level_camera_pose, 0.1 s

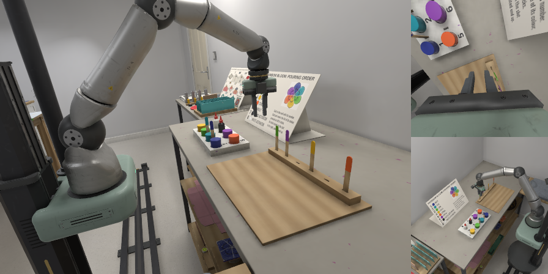R 176 218 824, 0 100 0, 100 0 0, 23. Base. Camera 383, -4 33 94, 99 11 0
R544555456500600500600500500023 B500500500

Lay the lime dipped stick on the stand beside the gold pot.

R550556451500600500599500514023
